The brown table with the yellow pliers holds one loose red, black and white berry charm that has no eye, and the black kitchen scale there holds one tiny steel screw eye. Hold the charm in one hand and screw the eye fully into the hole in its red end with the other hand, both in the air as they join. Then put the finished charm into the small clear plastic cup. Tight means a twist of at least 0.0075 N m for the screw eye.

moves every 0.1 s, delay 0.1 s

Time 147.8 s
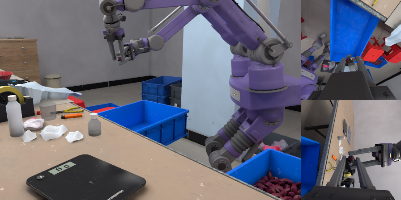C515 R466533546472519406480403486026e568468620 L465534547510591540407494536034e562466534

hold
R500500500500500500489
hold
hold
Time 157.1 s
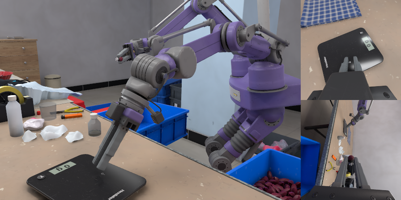C515 R466533546472519406481403486018e568468620 L470577383449581472452500588016e568508478

L500506499498512504500
L502506502499507503500
L503504504
L504502506
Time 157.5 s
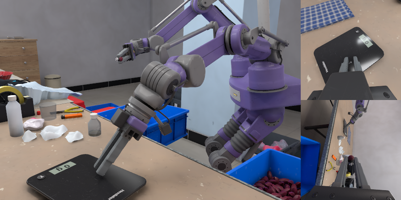C515 R466533546472519406481403486018e568468620 L471579383443579477462500593016e570507477

L504500506
L504500507
L503500507
L502499507
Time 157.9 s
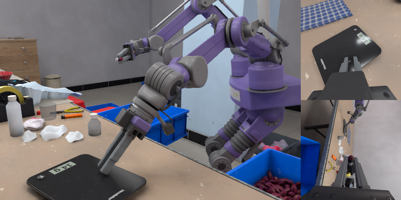C515 R466533546472519406481403486018e568468620 L472579386443578477462500592016e570501479

L501497505500499499500
L500495499502494496500
L498494492504489494500
L497495489504488493500
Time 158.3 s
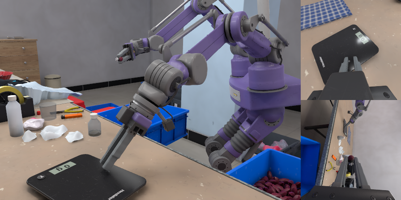C515 R466533546472519406481403486018e568468620 L472577386447581475456499590016e569502479

L498497490503489493500
L499498495501493496500
hold
L500500500
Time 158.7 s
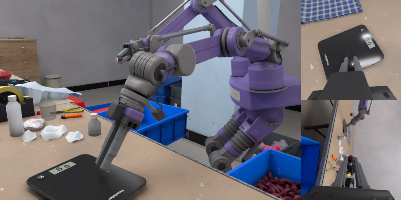C515 R466533546472519406481403486018e568468620 L472576383457586471445500583016e567511478

hold
L500501500500501500500
L501502504499508502500
L502504507499514503500
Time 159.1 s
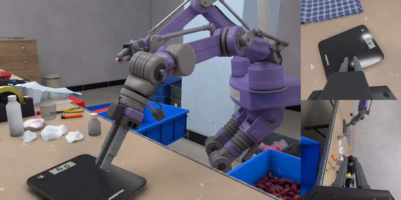C515 R466533546472519406481403486018e568468620 L472576383456585472447500585016e568509478

L502506505499510502500
L501507501
L500506499
L500504499
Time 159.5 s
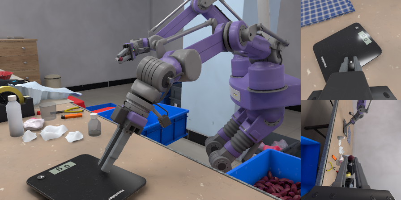C515 R466533546472519406481403486018e568468620 L472579385451584476457500590016e569508478

L501501501
hold
L502501503
L503501504500500500503
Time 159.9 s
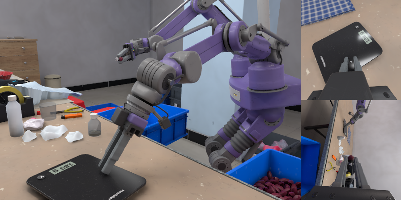C515 R466533546472519406481403486018e568468620 L472579385451584476457500590016e569506478

L504501505500500500503
L504501506500500500503
L503501506
L502501505
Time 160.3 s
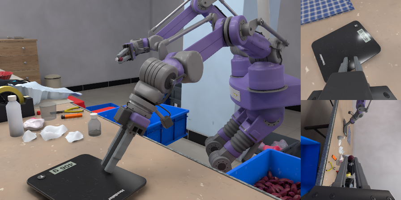C515 R466533546472519406481403486018e568468620 L474579387451584476457500590019e569501480

L501501503
hold
hold
hold
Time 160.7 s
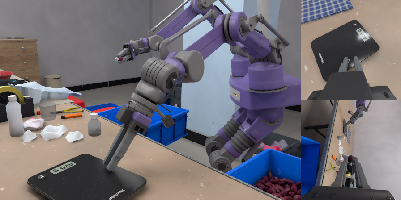C515 R466533546472519406481403486018e568468620 L475579388451584476457500590019e569499480

hold
hold
L499501502
L499500504
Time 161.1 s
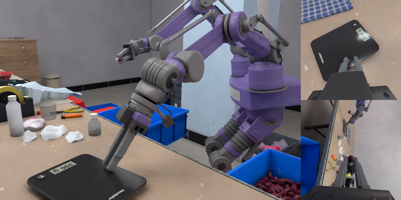C515 R466533546472519406481403486018e568468620 L475579389451584476457500590019e569499480

hold
hold
L500499499
L500497498501500499495
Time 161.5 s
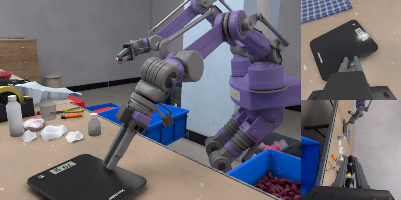C515 R466533546472519406481403486018e568468620 L474579390451584476457500590019e569498481

L500497496502499497500
L500498494503497495500
L499499494503497494500
L500500495502497495500
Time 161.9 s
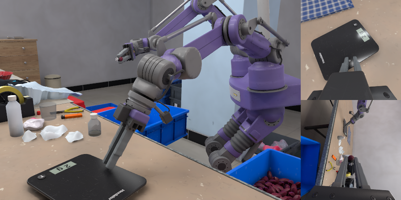C515 R466533546472519406481403486018e568468620 L474578387457588478454500589014e568507479

L500502498501498497500
L500504500
L500505500
L500505500
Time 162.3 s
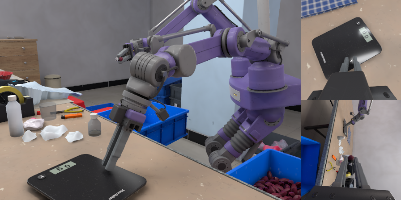C515 R466533546472519406481403486018e568468620 L474579387460589479453500588014e568512478

hold
hold
L500503500500500500492
hold
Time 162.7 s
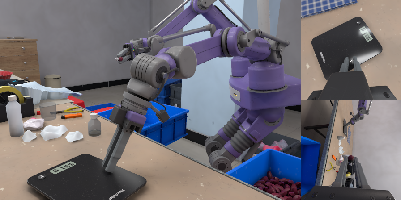C515 R466533546472519406481403486018e568468620 L474579387460589478453500588014e568511478

hold
hold
hold
hold
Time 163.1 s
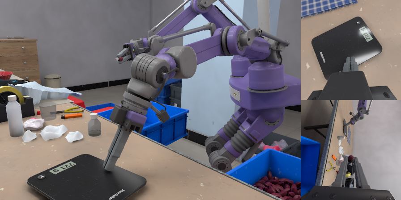C515 R466533546472519406481403487018e568468620 L474579387460589478452500588002e568511478

hold
hold
L499503499500500499495
hold
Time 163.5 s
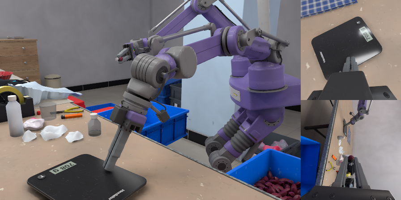C515 R466533546472519406481403487018e568468620 L474579387460589478452500588002e568512478

L499501500
L500498500
L500493500
L500489500
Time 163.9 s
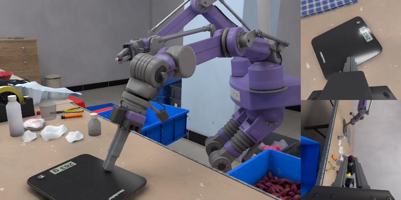C515 R466533546472519406481403486018e568468620 L474579387460589478452501588000e568511478

L500489500
L500492500
L500496499
hold
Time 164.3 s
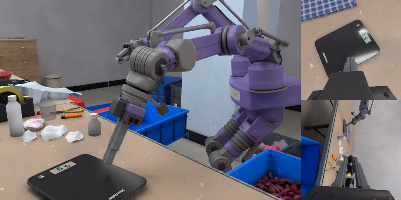C515 R466533546472519406481403486018e568468620 L474575387460589478453501588000e568510478

L500500500
hold
hold
R500500501498501497500 L501495501
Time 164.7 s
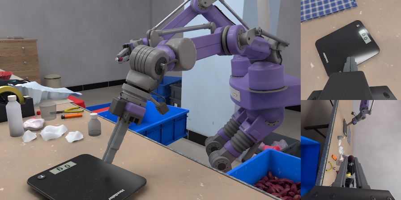C515 R466533546472519406481403486018e568468620 L474575387460589478453501588000e568510478

R499500501497502494500 L503488504500501501500
R499500503495503491500 L504481512501503502500
R499500504493505487500 L503475521501505504500
R498500504492507483500 L501471532501509508500
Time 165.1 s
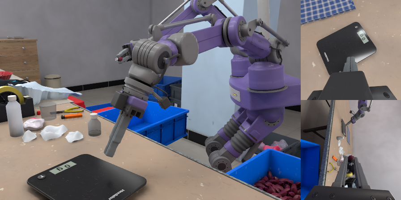C515 R465533546470516406470405493018e568468620 L475568390458588480455499589000e569495482

R497500505490507481500 L499469543501513511500
R498500505489507480500 L497471552501517514500
R498501505489507480500 L494473558501519516500
R497501504489507480500 L493474560501519517500
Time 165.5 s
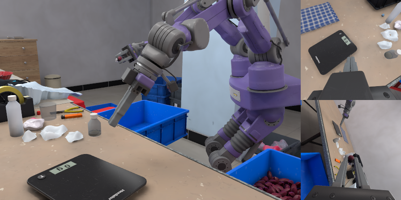C515 R464533548464511407444418512018e568468620 L475556411439579492476492597000e576472493

R497501505489507480500 L493475561501518517500
R498500505488506481500 L494475562500517517500
R498500505488506481500 L494475562500516518500
R497501505488506481500 L494476562501514518500
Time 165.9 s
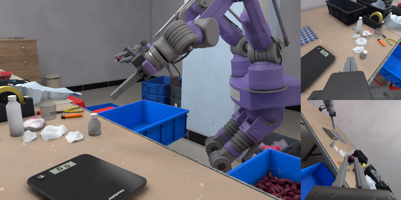C515 R463533551458507410425442531018e568468620 L473545437421561510504489599000e581461503

R498501505487505481500 L495477561501512518500
R498500505487505481500 L495478561501511518500
R497501505487505481500 L496479561501510518500
R498501504488504483500 L496480562501508518500
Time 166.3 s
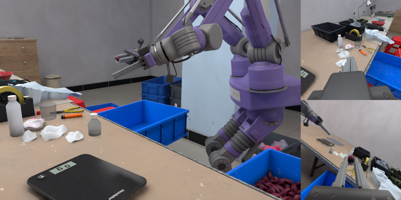C515 R462534553452502412415473546018e568468620 L471535465411538525524492597000e583455511

R498500503490504486500 L496480561501506517500
R499500502493503490500 L497481561501505516500
R500500502496502494500 L497482561501504515500
R499500501498501497500 L497484561502502514500
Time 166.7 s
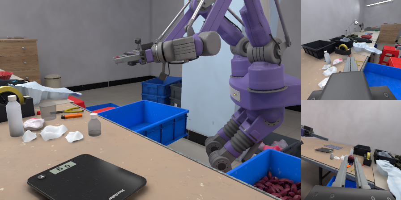C515 R462534554448500415415496552018e568468620 L469526492407514533533499594000e584451520

L497485560502501513500
R500500500 L498486560502500512500
L498487560503499510500
L498488561503499509500
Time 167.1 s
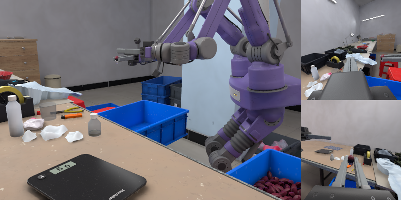C515 R461534554447500415415499553018e568468620 L468519518406495533533502594000e583450528

L497489560503499508500
L496493556503498506500
L496496551503498505500
L495502541502498504500
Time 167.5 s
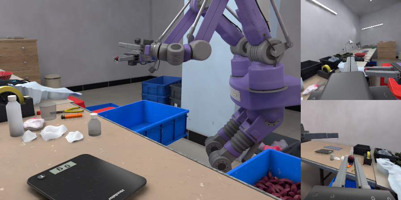C515 R461534554447500415415498553018e568468620 L467516544406484530530501595000e582450537

L492508529501499503500
L491513517
L491514508501500500500
L494511503
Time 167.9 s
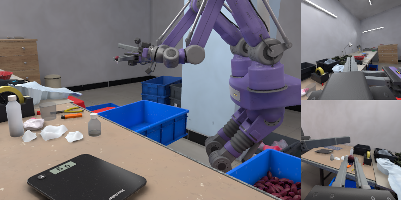C515 R461534554447500415415498553018e568468620 L464520555406480528529500596000e574455540

L496507502
L498504501
hold
hold
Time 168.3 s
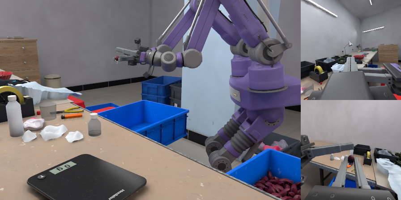C515 R461534554447500415415498553018e568468620 L462522556406480528529500596000e572457540

hold
L500502500
L500504499
L500506499
L500507499
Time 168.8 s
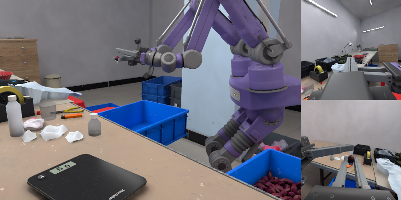C515 R461534554447500415415498553018e568468620 L462524556406480528529500596000e571458540

L499506500
L499505500
L500504500
R500500500500499500500
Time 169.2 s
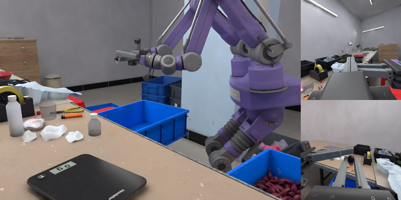C515 R461534554447500415415498553018e568468620 L462526556406480528529500596000e569459540

R500500500500495500500 L500501500500505500500
R500500500500491500500 L500501500500509500500
R500500499500489500500 L500501500500511500500
R501500500499489500500 L500501500500511500500
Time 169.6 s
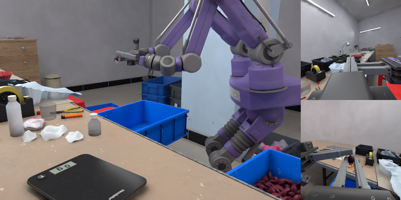C515 R462534554456500410410498544018e565471622 L462526556409480536537500593000e568460537

R501500500499489500500 L500501500500511500500
R501500500500490500500 L500500500500511500500
R500499500500493500500
L500499500499502500500
